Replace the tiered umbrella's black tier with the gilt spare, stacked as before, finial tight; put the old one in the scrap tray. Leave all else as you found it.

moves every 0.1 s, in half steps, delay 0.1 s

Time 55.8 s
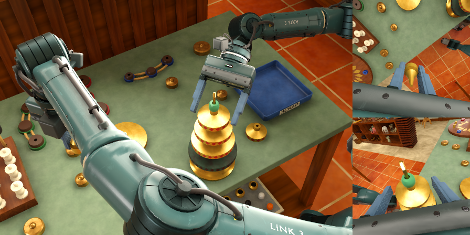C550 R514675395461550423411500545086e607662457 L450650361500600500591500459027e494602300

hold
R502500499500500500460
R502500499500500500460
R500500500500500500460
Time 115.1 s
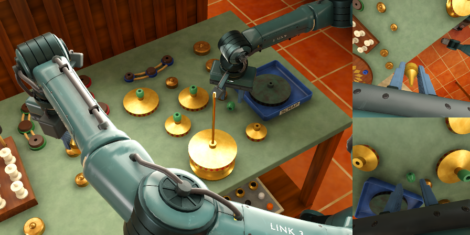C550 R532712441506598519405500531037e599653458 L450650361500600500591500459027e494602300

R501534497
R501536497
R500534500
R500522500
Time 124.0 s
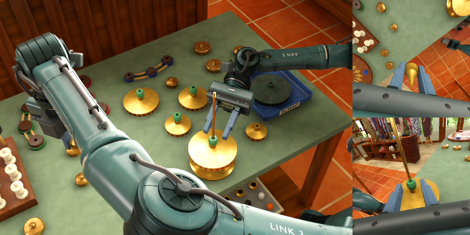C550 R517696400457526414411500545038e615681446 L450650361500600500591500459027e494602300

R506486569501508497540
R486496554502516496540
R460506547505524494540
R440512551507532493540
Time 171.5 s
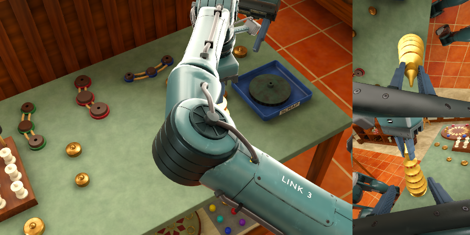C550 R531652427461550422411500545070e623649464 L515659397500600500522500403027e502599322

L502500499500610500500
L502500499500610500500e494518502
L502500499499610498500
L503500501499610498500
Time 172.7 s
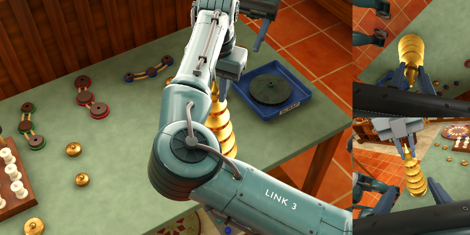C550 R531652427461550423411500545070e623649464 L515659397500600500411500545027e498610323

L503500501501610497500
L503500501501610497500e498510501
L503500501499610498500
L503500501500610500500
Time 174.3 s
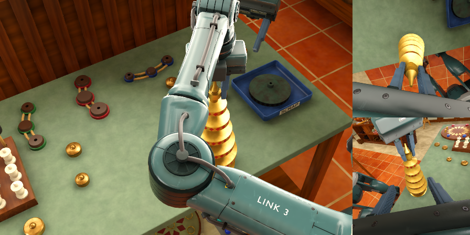C550 R531652427461550423411500545070e623649464 L515659397500600500600500501027e497617324

L503500501500500500508
hold
hold
L500500500500492500500
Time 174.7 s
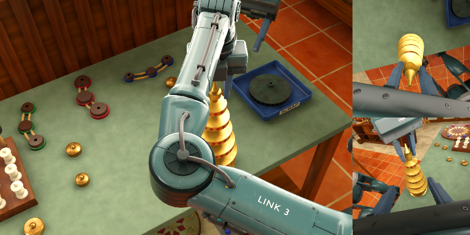C550 R531652427461550423411500545070e623649464 L516659397500600500600500501035e497617325

L500500500500456500500e501492497
L500500500500416500500
L499500498500394500500
L499500498500392500500e501490497
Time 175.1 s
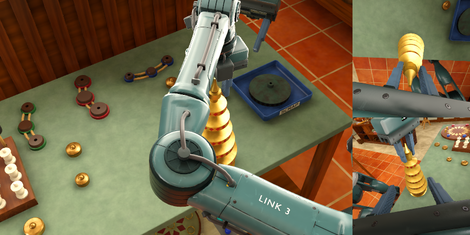C550 R531652427461550422411500545070e623649464 L516659397500600500595500530035e497616324

L498500501500392500500
L500500500500390500500
L500500500500390500500e502488499
L500500500500392500500
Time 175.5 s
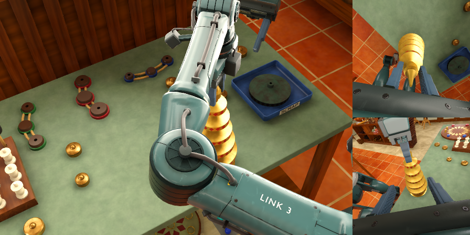C550 R531652427461550422411500545070e623649464 L516659397500600500537500593035e498615324

L500498500500390500500
L500500500500390500500
L500500500500390500500e502484496
L500500500500392500500
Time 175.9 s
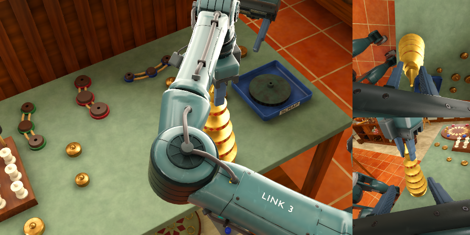C550 R531652427461550422411500545070e623649464 L516659397500600500460500592035e498613324

L500500500498392501500
L500500500500392500500e503488501
L500500500500392500500
L499500498500390500500
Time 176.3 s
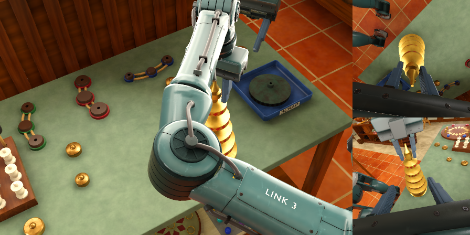C550 R531652427461550422411500545070e623649464 L516659397500600500407500537035e498610323

L500500500500390500500e504484499
L500500500500392500500
L500500500500392500500
L500500500500390500500e506482498
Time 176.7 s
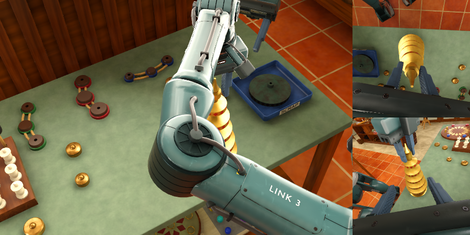C550 R531652427461550422411500545070e623649464 L516659397500600500408500461035e499607323

L500500500500390500500
L500500500500392500500
L500500500500392500500e508478497
L500500500500392500500
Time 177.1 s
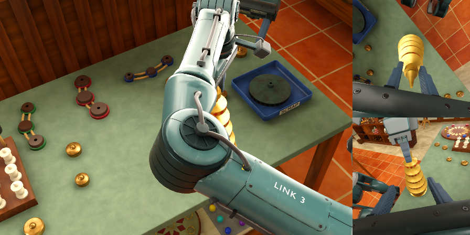C550 R531652427461550423411500545070e623649464 L516659397500600500463500407035e500604323

L500498500500390500500
L500500500500398500500
L500500500500434500500
L500500500
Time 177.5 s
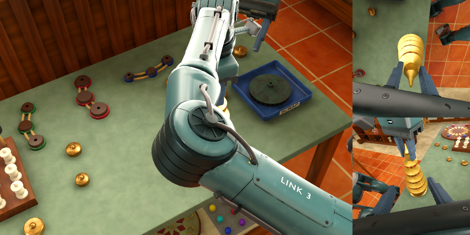C550 R531652427461550422411500545070e623649464 L516659397500600500529500404035e502600322

L500500500500496500500
hold
hold
L500500500500502500466
hold
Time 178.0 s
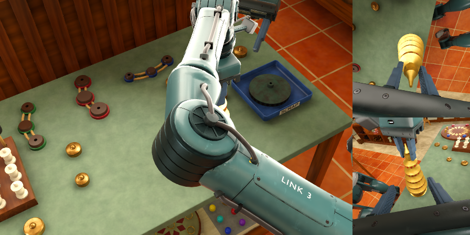C550 R531652427461550422411500545070e623649464 L516659397500600500540500408035e502600322

L500500500500500500500
hold
L502500499500506500500e503494501
L502500499500544500500e500500500
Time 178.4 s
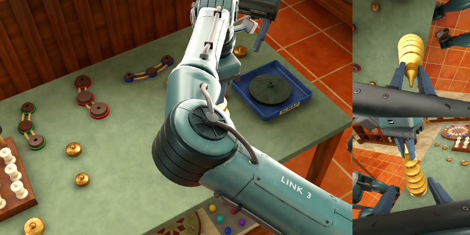C550 R531652427461550422411500545070e623649464 L515659397500600500539500408027e502600323

L502500499500584500500
L502500499500606500500
L500500500500610500500e493518500
L500500500500610500500
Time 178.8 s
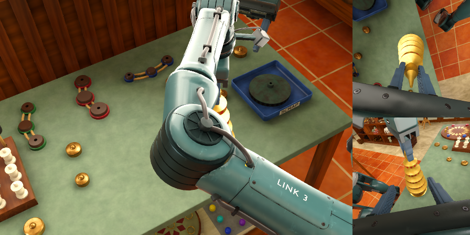C550 R531652427461550422411500545070e623649464 L515659397500600500481500402027e501602323

L500500500499610498500
L502500499499610498500e494518502
L503500501500610500500
L501500502502610499500
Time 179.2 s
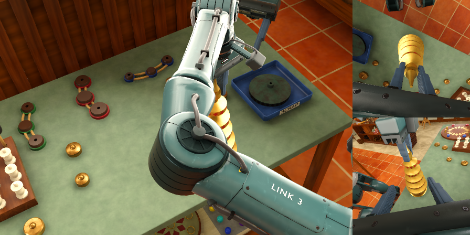C550 R531652427461550422411500545070e623649464 L515659397500600500417500444027e500606323

L501500502502610499500e496514501
L503500501502608499500
L503500501500610500500
L503500501500610500500e498514504
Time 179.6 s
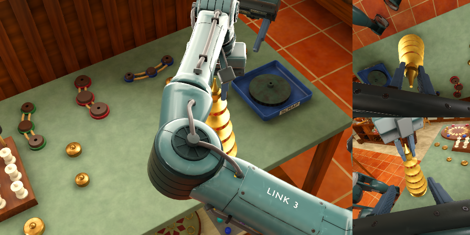C550 R531652427461550422411500545070e623649464 L515659397500600500402500519027e499609323

L503500501499610498500
L503500501499610498500
L503500501499610498500e498510501
L503500501500610500500
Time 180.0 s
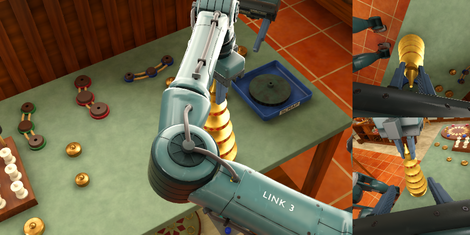C550 R531652427461550423411500545070e623649464 L515659397500600500445500583027e498612323

L503500501500610500500
L503500501499610498500e499510503
L503500501499610498500
L503500501499610498500
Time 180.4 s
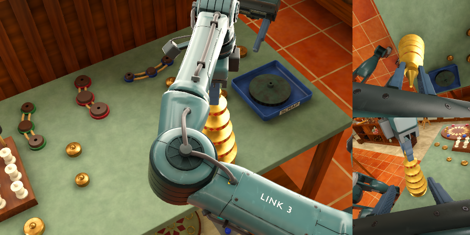C550 R531652427461550423411500545070e623649464 L515659397500600500520500598027e498614324

L503500501500610500500e498510501
L503500501500610500500
L503500501499610498500e500504500
L503500501499610498500
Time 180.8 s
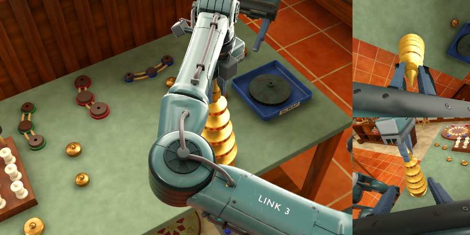C550 R531652427461550422411500545070e623649464 L515659397500600500584500554027e497616324

L503500501500602500500
L503500501502566499500
hold
hold
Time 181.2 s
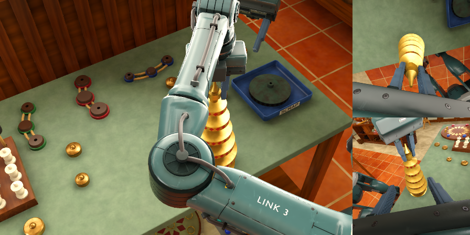C550 R531652427461550422411500545070e623649464 L515659397500600500600500499027e497618324

L503500501500500500500
L503500501500500500514
L503500501499500498508
hold
hold
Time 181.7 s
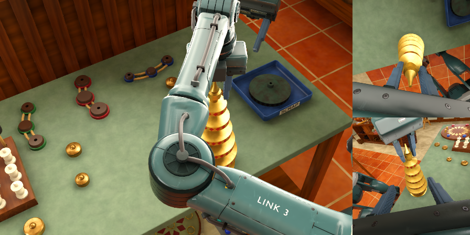C550 R531652427461550423411500545070e623649464 L516659397500600500600500498038e497618325

L499500498500492500500
L500500500501456502500e499492496
L500500500501418502500
L500500500500398500500
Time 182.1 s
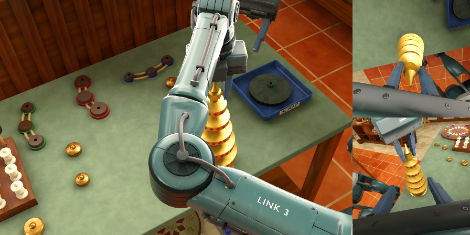C550 R531652427461550422411500545070e623649464 L516659397500600500599500511035e497617324

L499500498500392500500e501490497
L500500500500392500500
L500500500500392500500
L500500500500392500500e502490499
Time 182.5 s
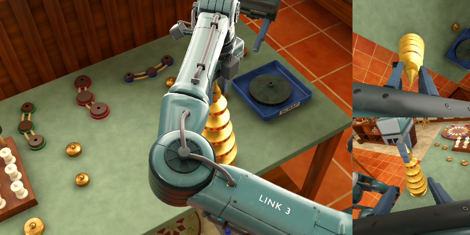C550 R531652427461550422411500545070e623649464 L516659397500600500565500576035e497615324

L498500501500392500500
L500500500500392500500
L500500500500392500500e502488499
L499500498500394500500
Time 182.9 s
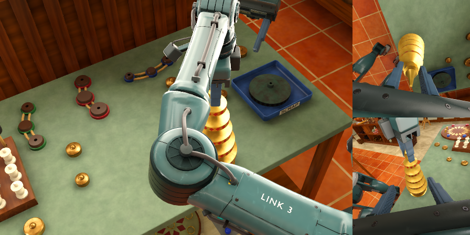C550 R531652427461550423411500545070e623649464 L516659397500600500493500600035e498614324

L500500500500394500500
L500500500499392498500e503484498
L500500500499392498500
L500498500500392500500
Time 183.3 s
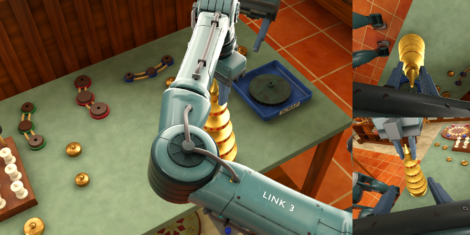C550 R531652427461550422411500545070e623649464 L516660397500600500425500567035e498611323

L500500500498392501500
L500500500498392501500e504484499
L500500500500394500500
L500500500500392500500
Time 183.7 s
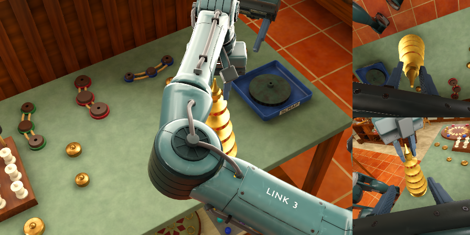C550 R531652427461550422411500545070e623649464 L516659397500600500400500495035e499609323

L500500500500392500500e505482497
L500500500500392500500
L500500500500392500500
L500500500500392500500e506482498
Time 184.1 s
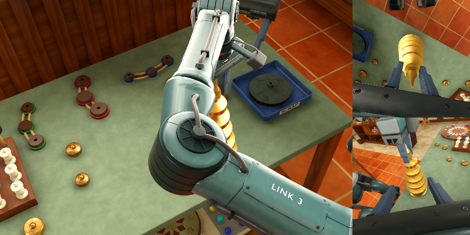C550 R531652427461550422411500545070e623649464 L516659397500600500432500427035e500605323

L500500500500394500500
L500500500500394500500
L500500500500400500500e507482500
L500500500500434500500
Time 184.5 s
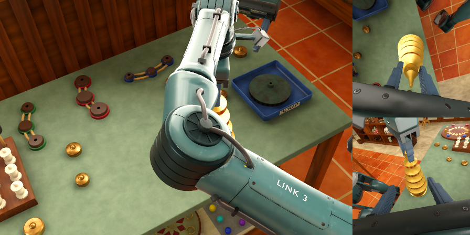C550 R531652427461550422411500545070e623649464 L516659397500600500493500400035e501602323

hold
hold
hold
L500498500500500500497
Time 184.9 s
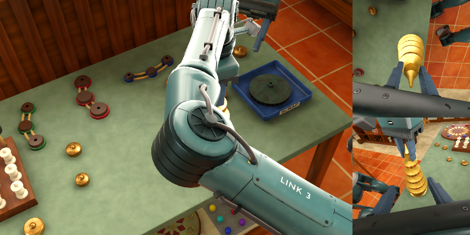C550 R531652427461550422411500545070e623649464 L516660397500600500531500405035e502600322

L500496500500500500465
hold
hold
hold
L500498500500508500500
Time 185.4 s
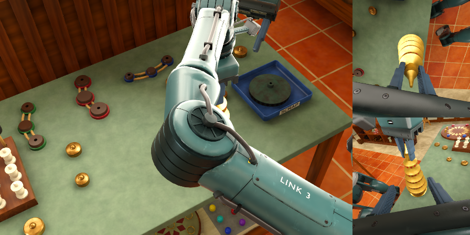C550 R531652427461550422411500545070e623649464 L516659397500600500531500405027e502600322

L500498500500544500500
L500498500500582500500
L500498500500602500500e496514501
L500498500500606500500
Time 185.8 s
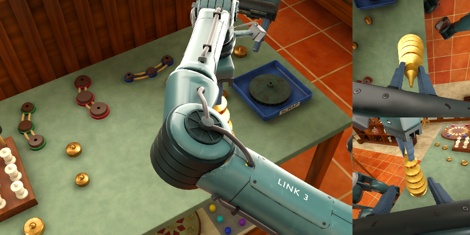C550 R531652427461550422411500545070e623649464 L516659397500600500502500400027e501602323

L500498500500608500500
L500498500500608500500e494516502
L500498500500608500500
L501498502500608500500
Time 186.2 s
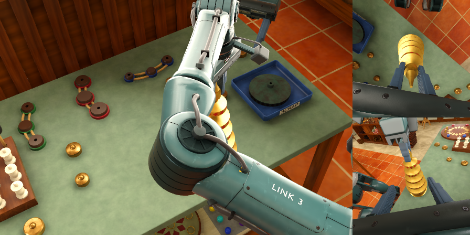C550 R531652427461550423411500545070e623649464 L515659397500600500432500427027e500605323

L501498502500608500500e498512504
L501498502502606499500
L501498502501606497500
L501498502499608498500e498512501
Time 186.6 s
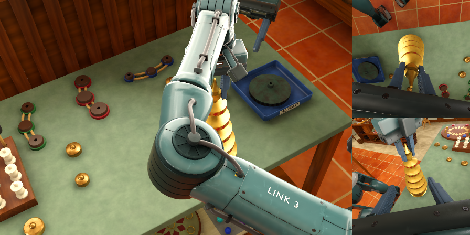C550 R531652427461550422411500545070e623649464 L515659396500600500400500495027e499609323

L503498501500608500500
L503498501500608500500
L503498501500608500500e498512504
L504498502499608498500
